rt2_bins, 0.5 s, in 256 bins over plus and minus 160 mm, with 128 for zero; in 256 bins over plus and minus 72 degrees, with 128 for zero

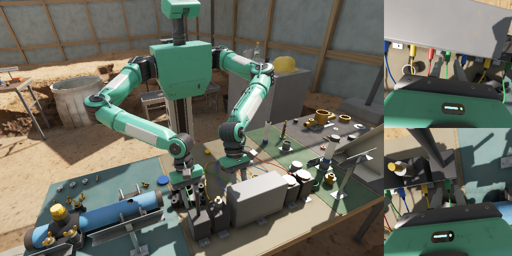R 766 -215 82, 37 0 -93, -1 -100 0, 30. L 767 -24 82, 36 1 -93, 0 -100 -1, 30. Base. Camera 1190 -335 642, -82 27 -51, 35 94 -6

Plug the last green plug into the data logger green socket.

0 62 123 193 128 117 128 185 63 134 190 128 116 127 185 128 128 128
